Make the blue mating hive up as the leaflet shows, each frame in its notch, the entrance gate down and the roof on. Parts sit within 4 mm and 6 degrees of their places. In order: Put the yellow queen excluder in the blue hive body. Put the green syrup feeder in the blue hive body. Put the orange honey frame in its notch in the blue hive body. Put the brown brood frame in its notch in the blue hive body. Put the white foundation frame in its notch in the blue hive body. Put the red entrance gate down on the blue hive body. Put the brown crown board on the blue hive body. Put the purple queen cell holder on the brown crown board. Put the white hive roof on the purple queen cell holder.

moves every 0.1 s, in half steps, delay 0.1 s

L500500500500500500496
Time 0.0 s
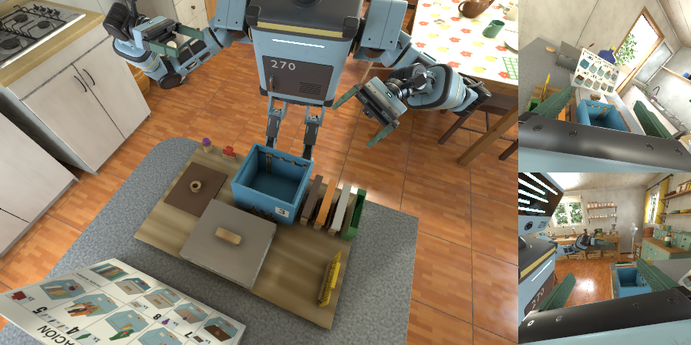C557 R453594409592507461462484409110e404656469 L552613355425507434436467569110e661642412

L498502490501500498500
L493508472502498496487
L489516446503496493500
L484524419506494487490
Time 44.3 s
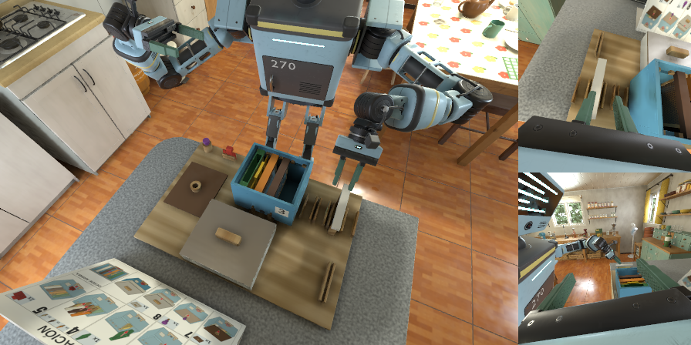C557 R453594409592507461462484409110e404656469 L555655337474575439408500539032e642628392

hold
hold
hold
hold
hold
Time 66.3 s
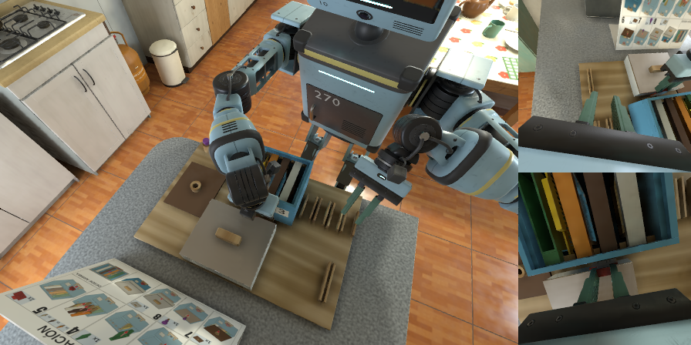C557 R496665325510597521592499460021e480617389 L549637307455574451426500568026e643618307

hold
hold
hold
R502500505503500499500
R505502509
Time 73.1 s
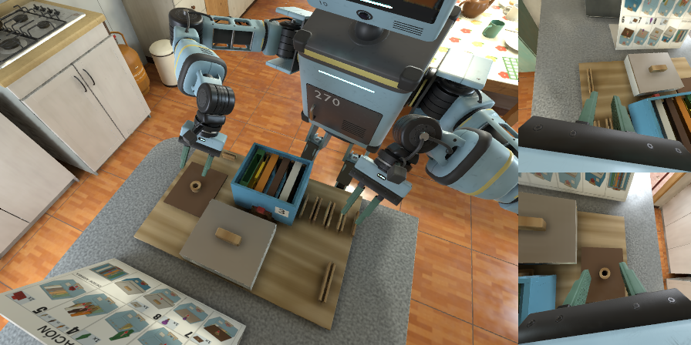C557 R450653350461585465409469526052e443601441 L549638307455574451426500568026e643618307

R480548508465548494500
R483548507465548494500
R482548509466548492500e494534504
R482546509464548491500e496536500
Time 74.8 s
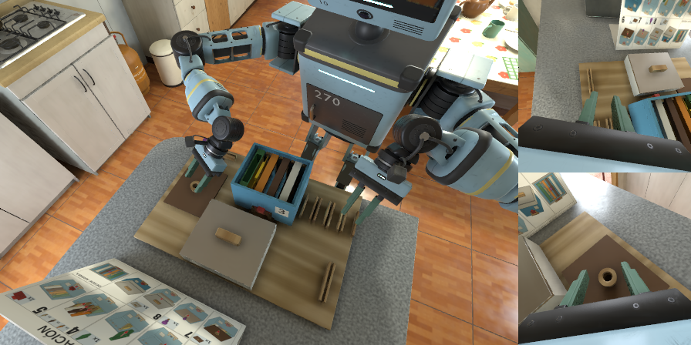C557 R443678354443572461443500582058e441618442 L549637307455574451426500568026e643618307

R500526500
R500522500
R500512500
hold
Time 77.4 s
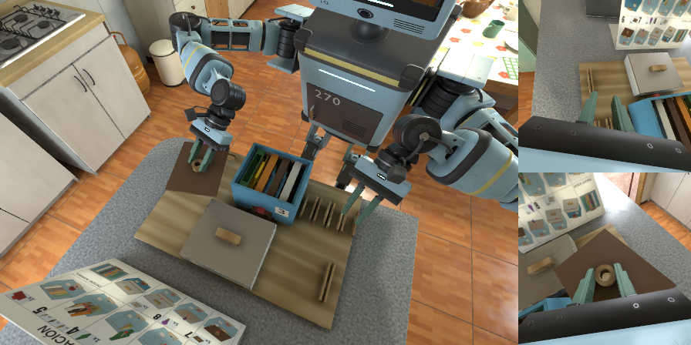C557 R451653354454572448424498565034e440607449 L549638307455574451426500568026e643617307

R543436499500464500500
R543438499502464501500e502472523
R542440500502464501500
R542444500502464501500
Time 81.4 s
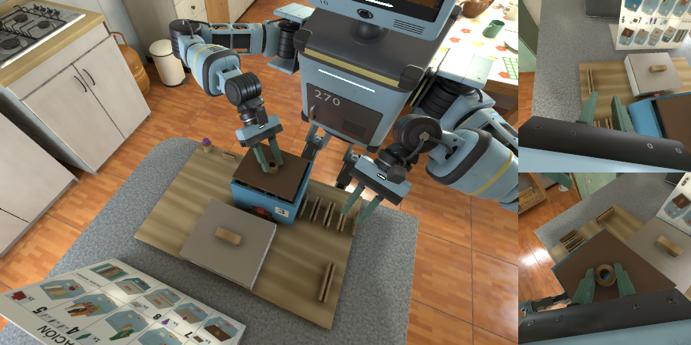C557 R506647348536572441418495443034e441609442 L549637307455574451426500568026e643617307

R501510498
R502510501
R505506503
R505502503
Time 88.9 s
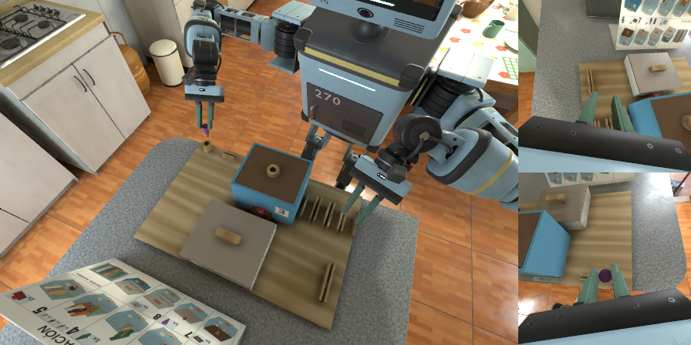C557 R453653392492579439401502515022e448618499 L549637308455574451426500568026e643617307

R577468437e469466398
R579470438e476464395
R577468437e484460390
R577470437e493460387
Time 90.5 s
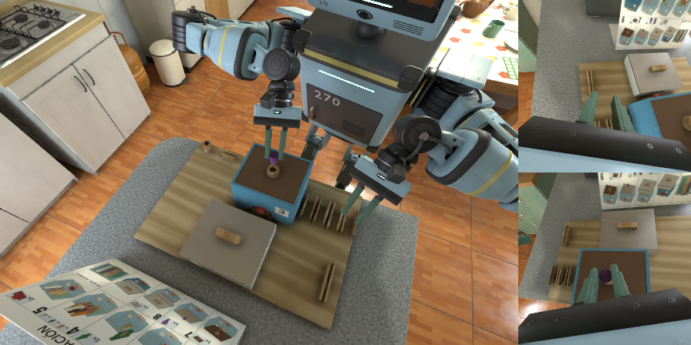C557 R506635348493579439401502515022e450595428 L549637307455574451426500568026e643618307

hold
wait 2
R498500499
R498504495501500503500
R497508492
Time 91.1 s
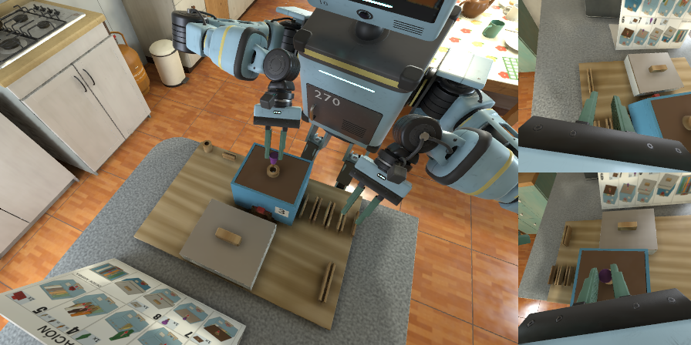C557 R506635348493579439401502515022e450595428 L549637307455574451426500568026e643618307

R498510495
R499510497
R500510500
R500512500
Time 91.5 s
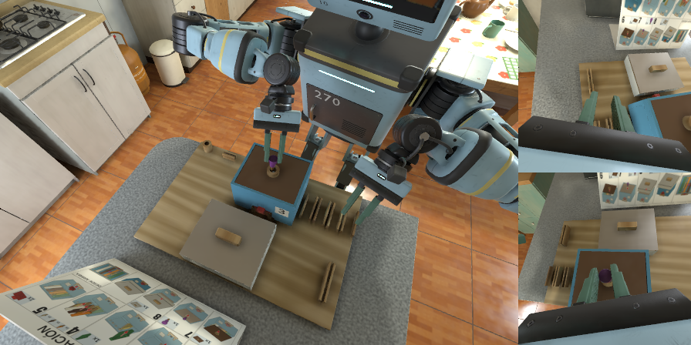C557 R506637346492579439401501515022e450596427 L549637307455574451426500568026e643618307

R500512500
R500510500
R500510500
R499512502
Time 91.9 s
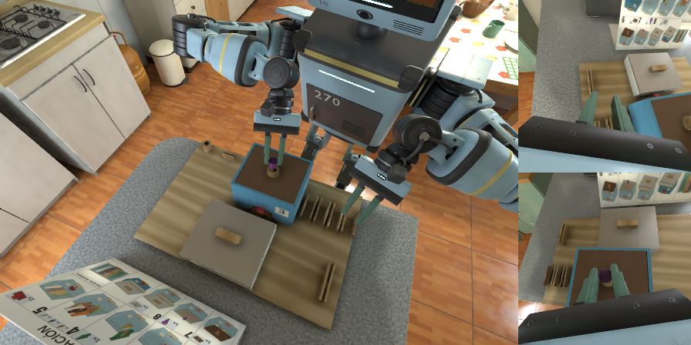C557 R506639346492579439401501515022e450597427 L549637307455574451426500568026e643618307

R499512502e499500502
R500510500
R501510498500498500500
R500512500
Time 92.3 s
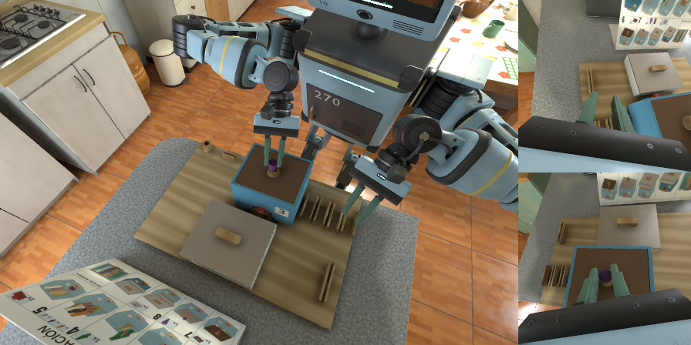C557 R506642347492579439401501515022e449598427 L549637307455574451426500568026e643618307

R498512499
R498512499
R498514499
R498512499
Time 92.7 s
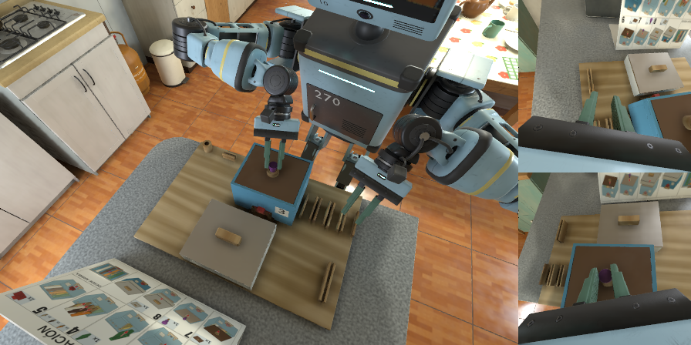C557 R506645347493579439401501514022e449600426 L549637307455574451426500568026e643618307

R498510499
R498510499
R498512499
R498512499
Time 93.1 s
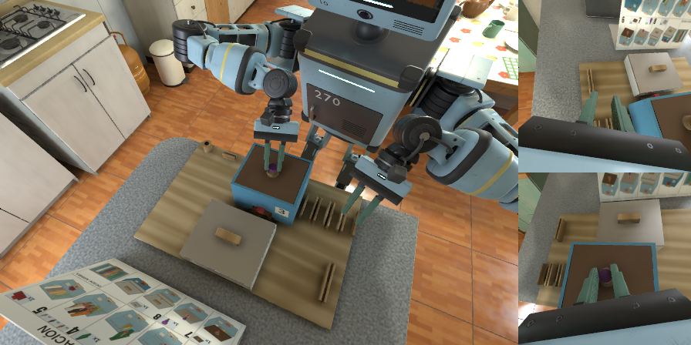C557 R506647347493579439401501514022e449601426 L549637307455574451426500568026e643618307

R500500500
hold
hold
hold
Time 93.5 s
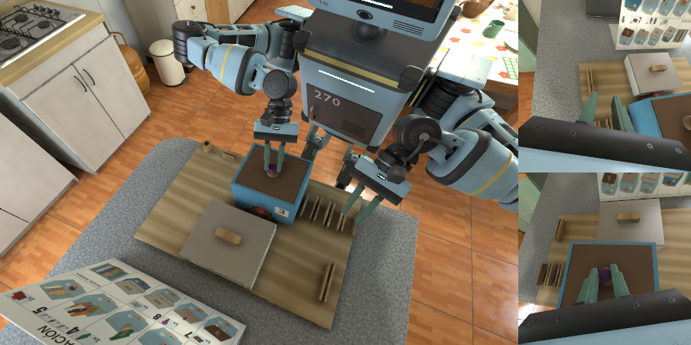C557 R506647347492579439401501514022e449601426 L549637307455574451426500568026e643618307

hold
hold
R498500499500500500515
hold
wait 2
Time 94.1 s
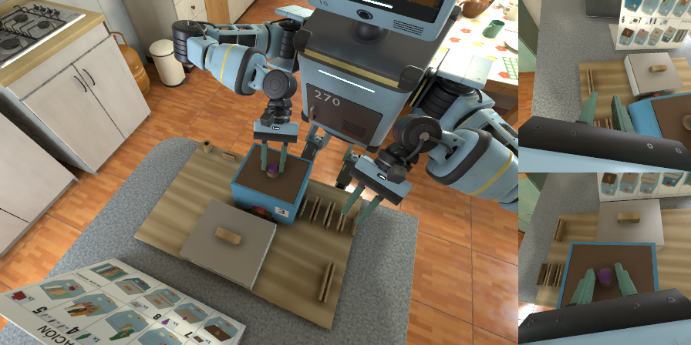C557 R505647347492579439401501514037e449601426 L549637307455574451426500568026e643618307

hold
R500490500
R499474497500502500511
R485470477500504500500
R465480452503508499512
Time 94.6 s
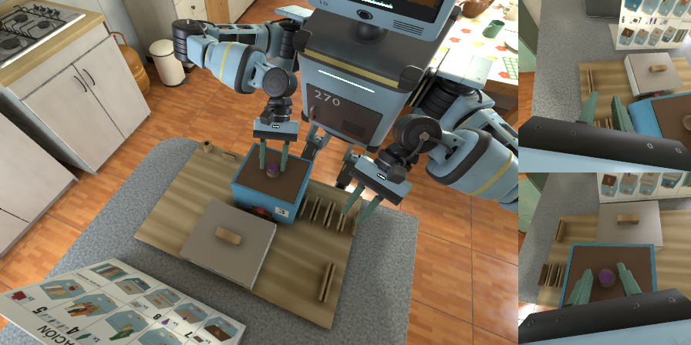C557 R505646347492579439401501514044e449600426 L549637307455574451426500568026e643618307

R452492434503512499500
R446502425503514499512e513504473
R443506421503514499500e518502469
R441506420502516501512
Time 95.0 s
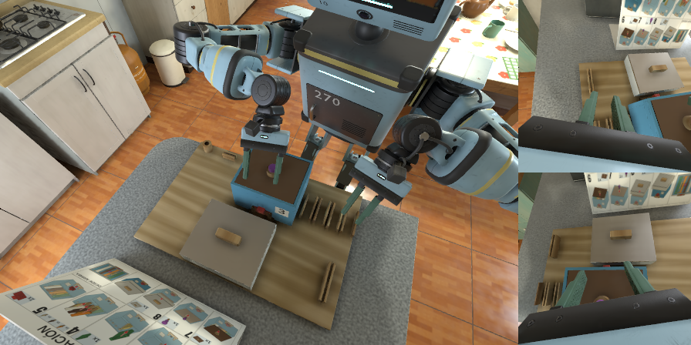C557 R496642333488580442403502522072e451600422 L549637307455574451426500568026e643618307

R442508423502516501500
R442510423502514501510
R446516425502514501500
R451526432502512501500
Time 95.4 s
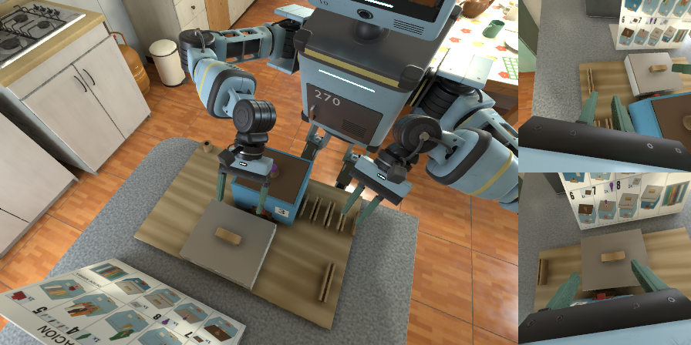C557 R483644316482582445406501533095e456602413 L549637307455574451426500568026e643618307

R465542452500508500500
R483560476
R495560493e498524495
R498548499
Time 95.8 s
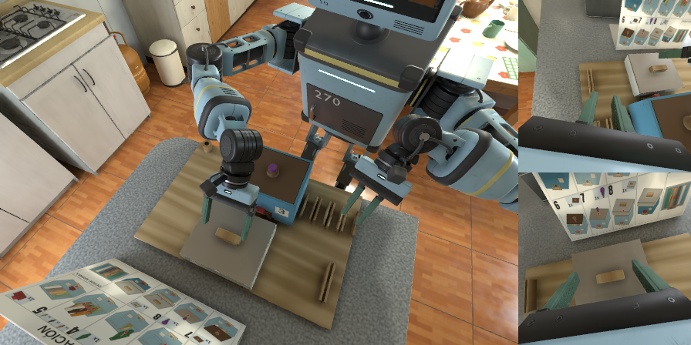C557 R475654306478582448408501539095e460608406 L549637307455574451426500568026e643617307

R500526500
hold
hold
hold
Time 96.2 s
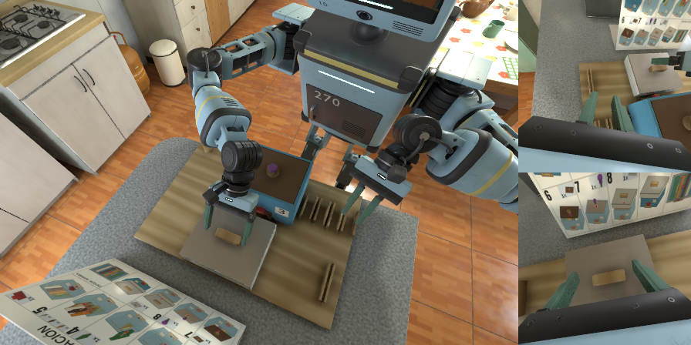C557 R475660306478582447408500539095e460611406 L549637307455574451426500568026e643618307

hold
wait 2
R499518502500502500500
R501536503
R501540503
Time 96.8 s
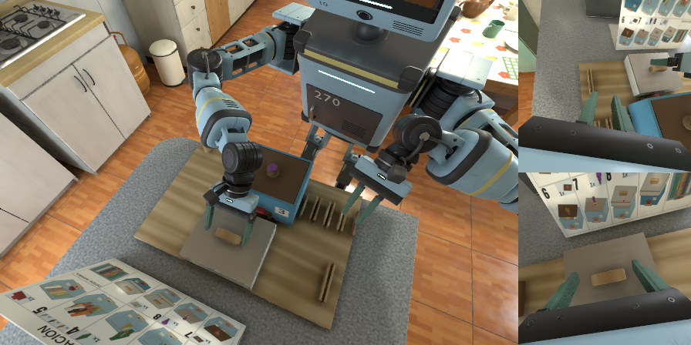C557 R475663306478582448408500540095e460611406 L549637307455574451426500568026e643618307

R500536500
R498532499
R500528500
R500516500
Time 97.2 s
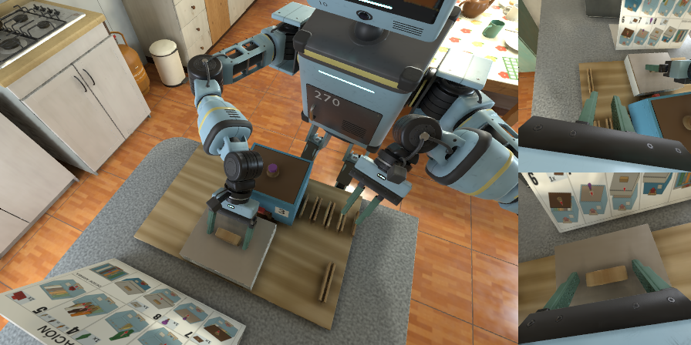C557 R475671306477582448408500540095e459616406 L549637307455574451426500568026e643618307

hold
hold
R502500501500500500460
R500500500500500500460
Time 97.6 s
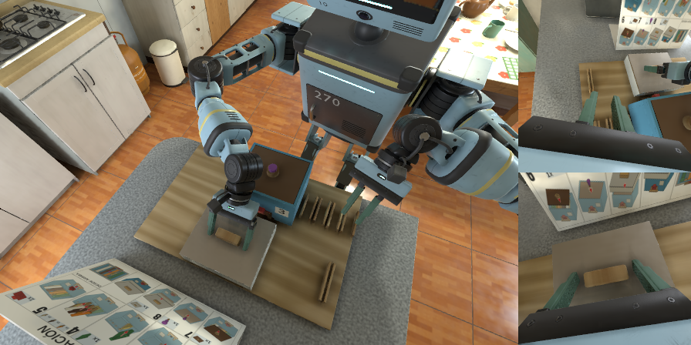C557 R475672306477582448408500540094e459617406 L549637307455574451426500568026e643618307

R500500500500500500460
R500500500500500500460
R502500501500500500490
R500500500500500500490
R500500500500500500490
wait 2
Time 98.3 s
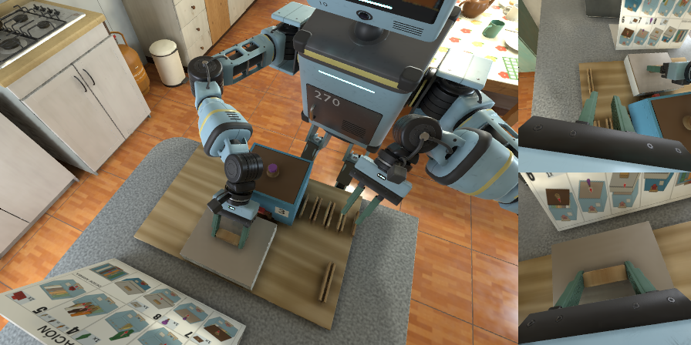C557 R475672306477582448408500540069e459617406 L549637307455574451426500568026e643618307

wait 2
R500482500
R500460500
R500428500
R501410503
R501396503e506444505
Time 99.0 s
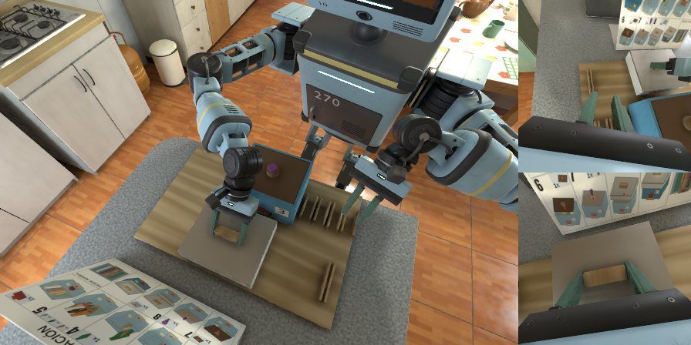C557 R475664306478582448408500540069e459613406 L549637307455574451426500568026e643618307

R504396506
R515400519500502500500
R525410536501502498500
R536420553
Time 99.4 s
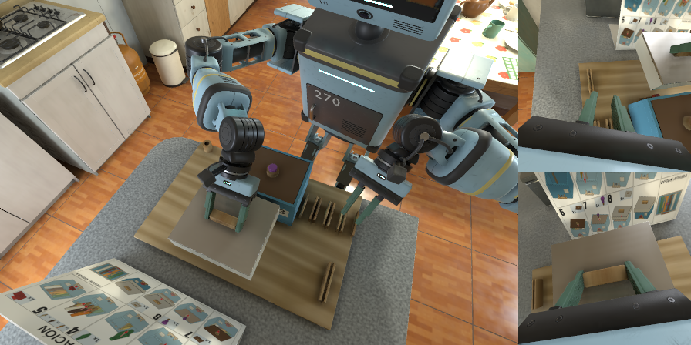C557 R476642308478582448408500540069e461602408 L549638307455575451426500568026e643618307

R545432567502500496500
R553448575503500495500
R555462580e486468538
R557490583502502496500e485478535
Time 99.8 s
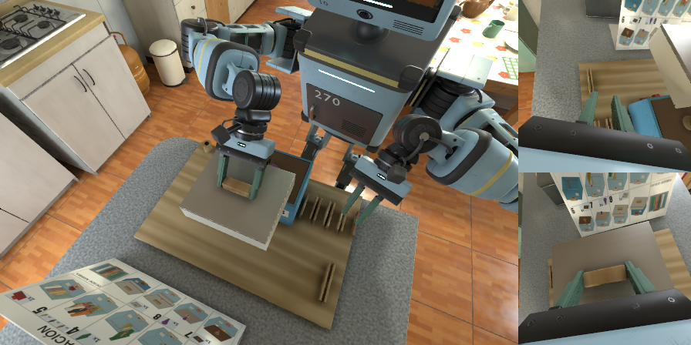C557 R486627321480583449409503541069e458593414 L549637307455574451426500568026e643618307

R557512583503502495500e485488531
R555528578e486496524
R552536572502500496500e486502520
R535538551502500496500
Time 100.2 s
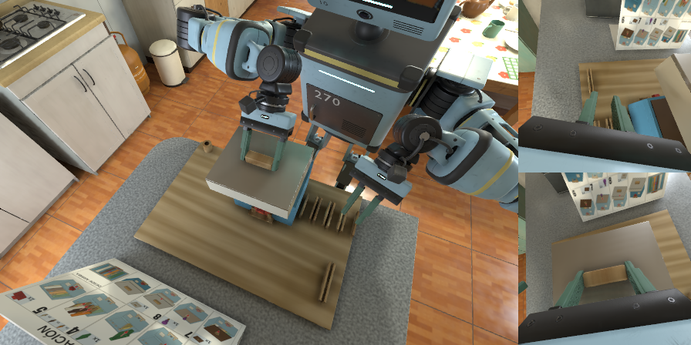C557 R498627339481584450409504541069e456590421 L549637307455574451426500568026e643618307

R518534527
R506522510
R501508503
hold
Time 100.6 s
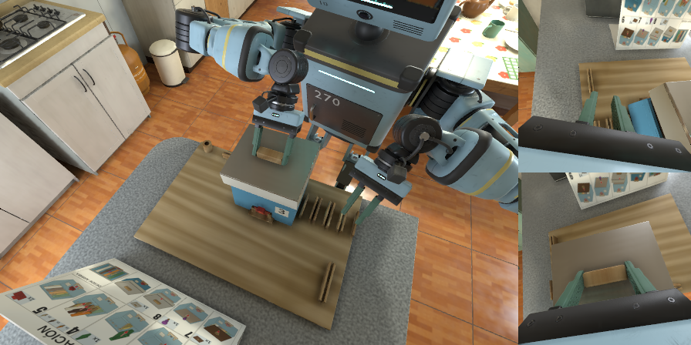C557 R503634346482585450409505541069e454592422 L549638307455574451426500568026e643618307

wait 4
R502500501
R502504501498498499500
R502506501
R499508502
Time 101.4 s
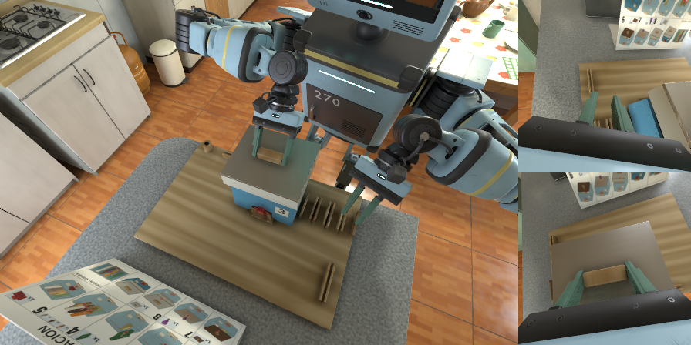C557 R503635346483585450409506541069e454592422 L549637307455574451426500568026e643618307

R500510500
R502508501
R508506502
R510504503
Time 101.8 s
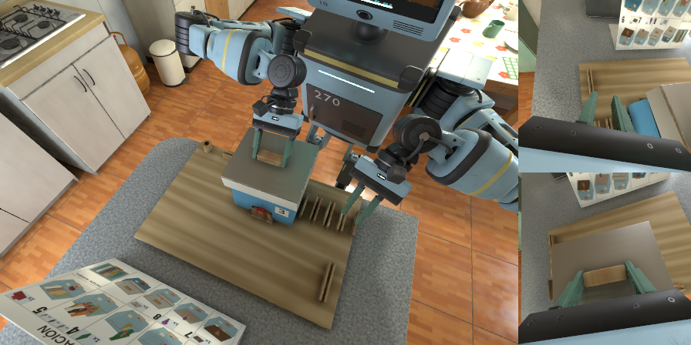C557 R503637346483585450409506541069e453594422 L549637307455574451426500568026e643618307

R507506503501500503500
R505506503499500506500
R504506502497500507500
R504506502497500507500
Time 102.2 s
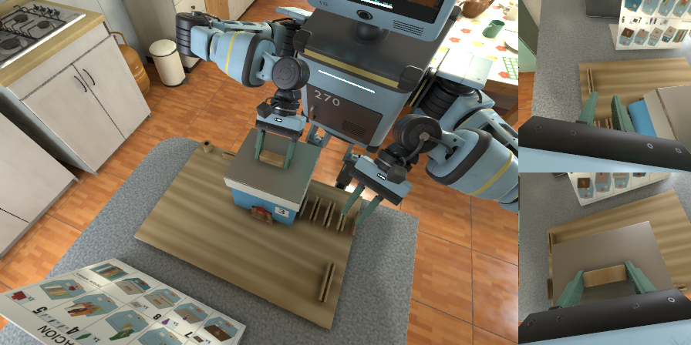C557 R505639347481584449409504541069e454593421 L549637307455574451426500568026e643618307

R504508502497500505500
R502508501498500504500
R500510500
R500510500
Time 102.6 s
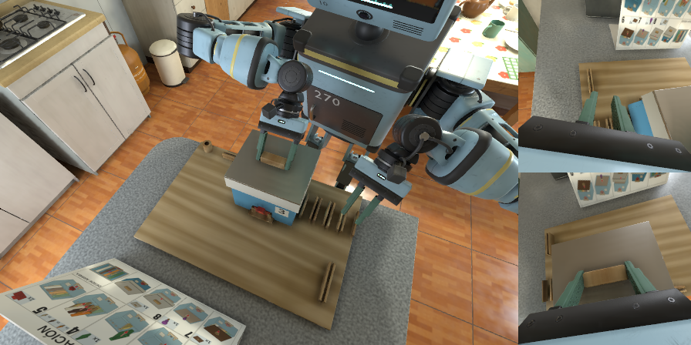C557 R506641347478582448408501540069e455593419 L549637307455574451426500568026e643618307

hold
hold
R500498500500500500500
hold
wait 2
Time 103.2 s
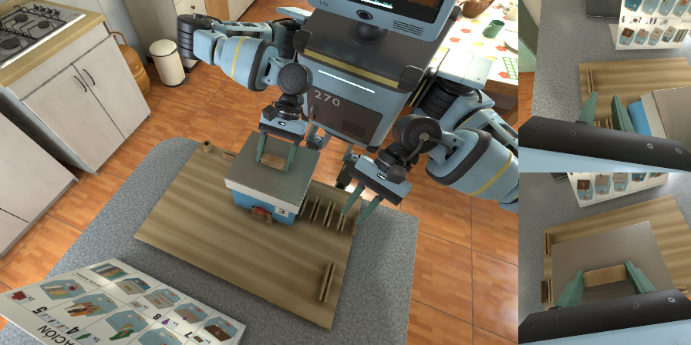C557 R505642347477582448409500541069e455594419 L549638307455574451426500568026e643618307

R500498500500500500520
R500500500
hold
hold
hold
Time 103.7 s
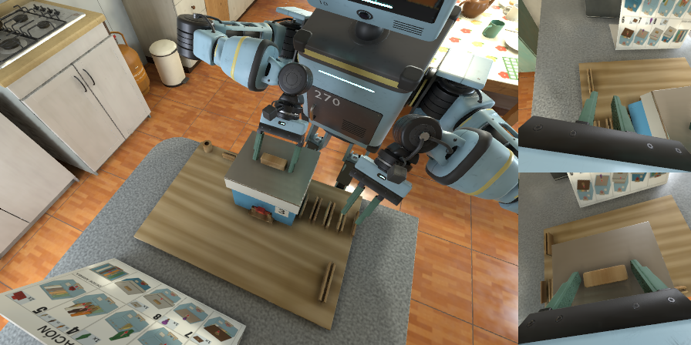C557 R506642347477582448409500541089e455594419 L549637307455574451426500568026e643618307

R500490500
R500474500
R491456509
R473440523
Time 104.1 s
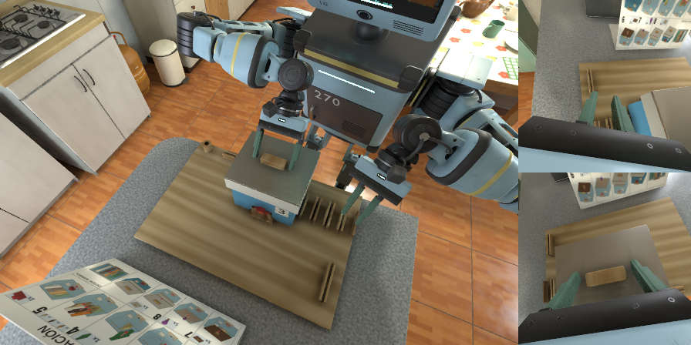C557 R505638347477582448409500540089e455593419 L549637307455574451426500568026e643618307

R452442539
R433460552
R422474560e460508596
R420478563e463512604
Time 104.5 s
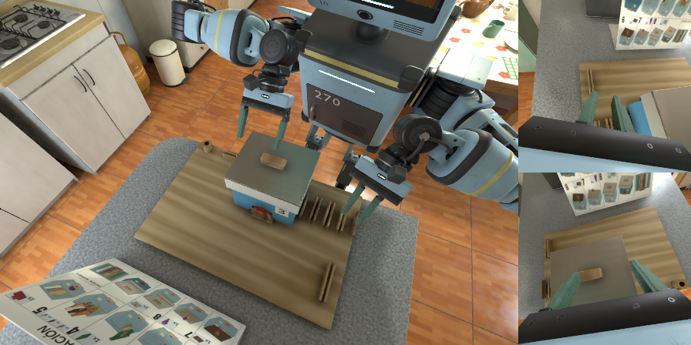C557 R494627356477582448408501540089e450591432 L549638307455574451426500568026e643618307

R421478562
R425478557
R439484548
R455486534
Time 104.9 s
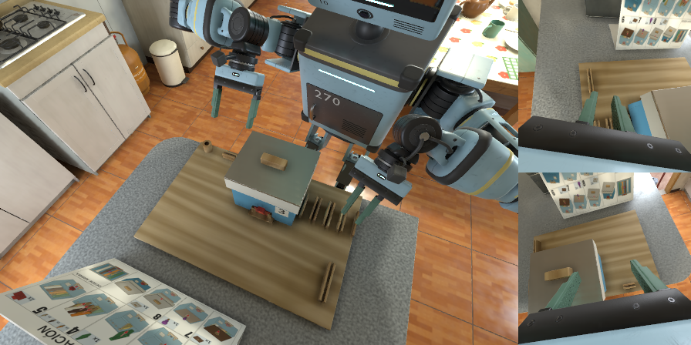C557 R477623370477582447408501540089e443595454 L549638307455574451426500568026e643618307

R473490518
R490496506
R499500502
hold
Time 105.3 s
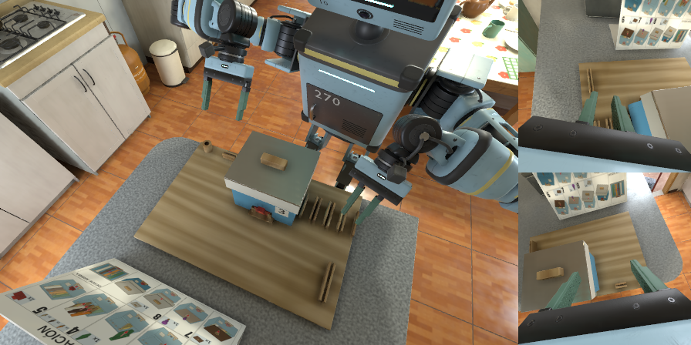C557 R472621373477582447408501540089e442597462 L549637307455574451426500568026e643618307

hold
hold
hold
hold
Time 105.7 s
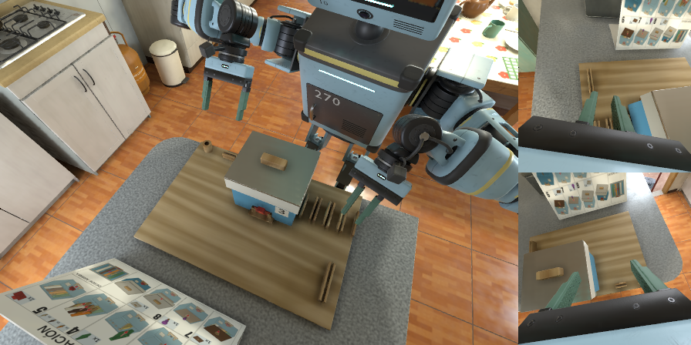C557 R472621373477582447408500540089e442597462 L549637307455574451426500568026e643618307

hold
hold
hold
hold
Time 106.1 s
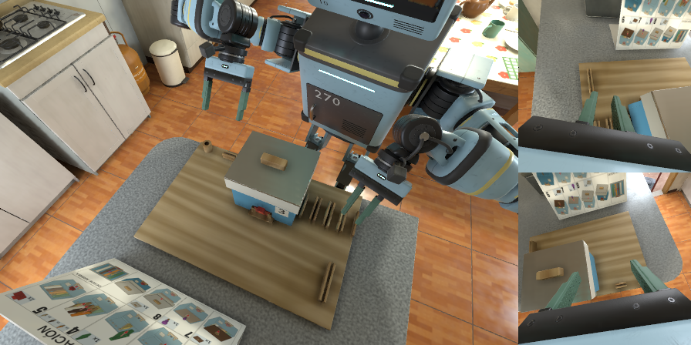C557 R472621373477582447408500540089e442597462 L549637307455574451426500568026e643618307

done
